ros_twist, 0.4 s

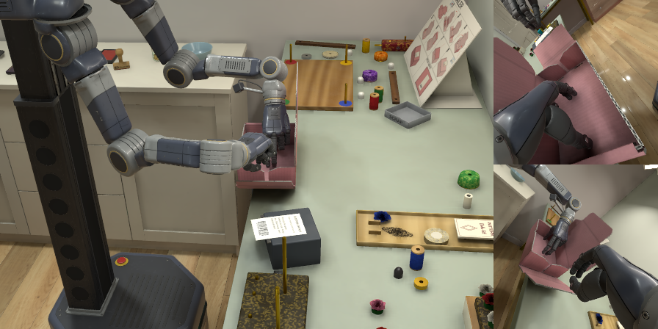R 508 -225 139, 26 38 -89, 21 87 44, 3, tips 17 43 119, 22 60 123, 6 61 122, -10 40 63, -21 39 57. L 505 28 16, 1 -2 -100, -12 99 -2, 89, tips 15 5 124, 24 -99 125, 7 -99 125, -10 -40 66, -21 -39 60. Base. Camera 702 -1519 978, -14 83 -54, 99 14 -4

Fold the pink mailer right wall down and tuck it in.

right_twist: {linear: {x: 0.017, y: -0.085, z: -0.149}, angular: {x: -0.17, y: -0.15, z: 0.09}}
right_gripper: {position: 0.031}
right_thumb: {thumb_x: 0.000, thumb_y: 0.000, thumb_z: 0.000}
right_index: {index_x: 0.000, index_y: 0.000, index_z: 0.000}
right_middle: {middle_x: 0.000, middle_y: 0.000, middle_z: 0.000}
right_ring: {ring_x: 0.000, ring_y: 0.000, ring_z: 0.000}
right_little: {little_x: 0.000, little_y: 0.000, little_z: 0.000}
left_twist: {linear: {x: 0.000, y: 0.000, z: 0.000}, angular: {x: 0.00, y: 0.00, z: 0.00}}
left_gripper: {position: 0.093}
left_thumb: {thumb_x: 0.000, thumb_y: 0.000, thumb_z: 0.000}
left_index: {index_x: 0.000, index_y: 0.000, index_z: 0.000}
left_middle: {middle_x: -0.001, middle_y: -0.003, middle_z: -0.002}
left_ring: {ring_x: 0.000, ring_y: 0.000, ring_z: 0.000}
left_little: {little_x: 0.000, little_y: 0.000, little_z: 0.000}
cmd_vel: {linear: {x: 0.000, y: 0.000}, angular: {z: 0.000}}
